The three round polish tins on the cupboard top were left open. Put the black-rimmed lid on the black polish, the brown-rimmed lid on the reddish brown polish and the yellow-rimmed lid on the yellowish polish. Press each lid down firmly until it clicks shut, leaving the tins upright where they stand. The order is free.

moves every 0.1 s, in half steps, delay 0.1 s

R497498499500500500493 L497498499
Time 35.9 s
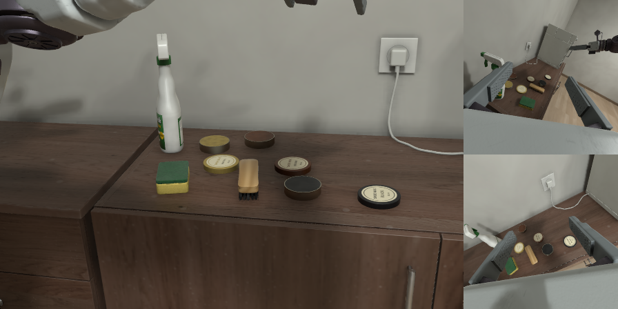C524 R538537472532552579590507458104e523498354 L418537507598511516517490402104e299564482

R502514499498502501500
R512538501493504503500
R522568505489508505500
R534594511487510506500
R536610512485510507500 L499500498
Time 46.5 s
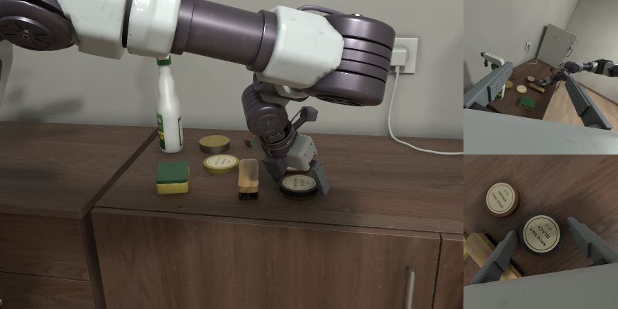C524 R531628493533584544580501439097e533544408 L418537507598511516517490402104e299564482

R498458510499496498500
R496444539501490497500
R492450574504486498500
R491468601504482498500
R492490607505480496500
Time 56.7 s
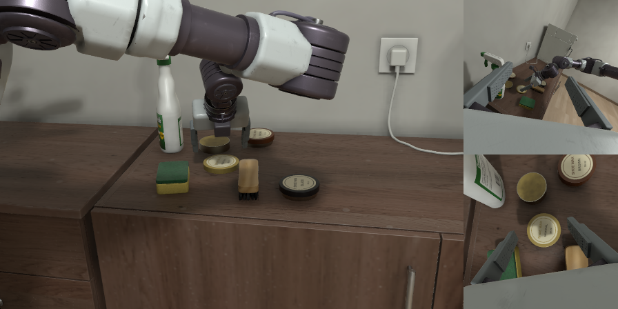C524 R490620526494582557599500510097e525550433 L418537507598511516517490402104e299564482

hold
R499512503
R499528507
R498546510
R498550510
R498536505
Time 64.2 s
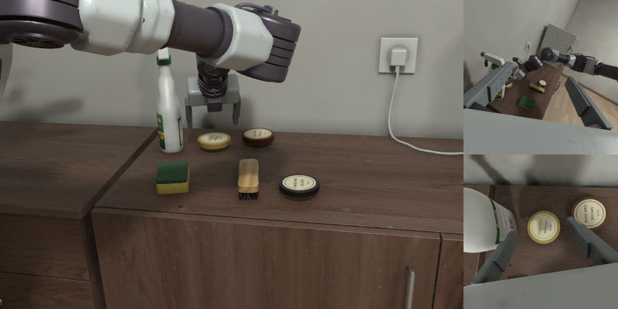C524 R486612550494582557599500511097e515546451 L418537507598511516517490402104e299564482

R499436426
R499450436
R498464453
R499480474
hold
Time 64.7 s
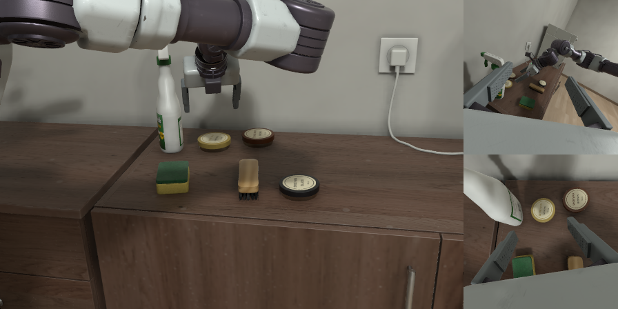C524 R486599535494582557599500511097e522542443 L418537507598511516517490402104e299564482

hold
hold
hold
hold
hold
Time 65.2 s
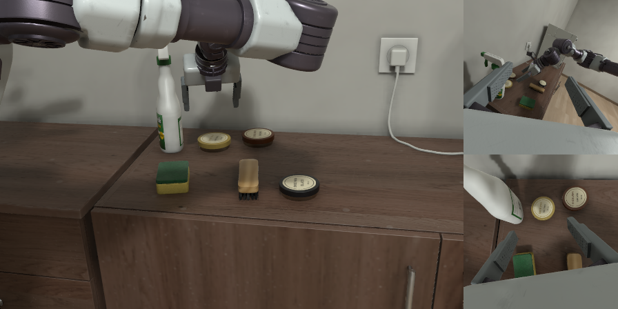C524 R486599535493582556599500511097e522541443 L418537507598511516517490402104e299564482

hold
hold
hold
hold
hold
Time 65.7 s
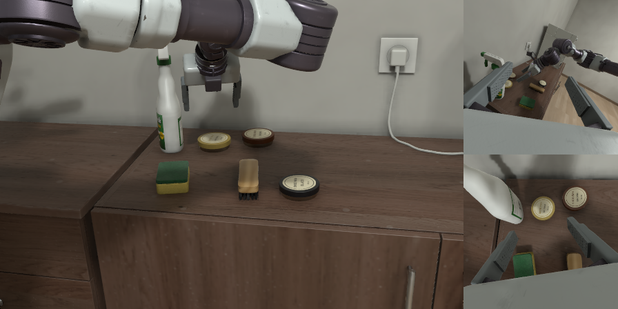C524 R486599535493582556599500511097e522541443 L418537507598511516517490402104e299564482

done
